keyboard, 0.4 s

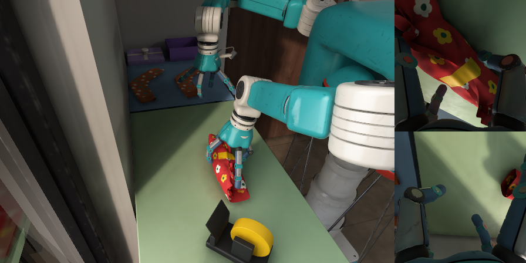R 32 401 732, 0 100 -1, -42 -1 -91, 60, tips 0 -37 123, 96 0 108, 0 37 123, -96 0 109. L 80 487 491, -23 97 -3, 96 23 18, 70, tips 0 42 123, 92 0 113, 0 -42 123, -96 0 109. Camera 528, 0 62 79, 100 -1 0

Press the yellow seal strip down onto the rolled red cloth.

L> d5 r31 w1
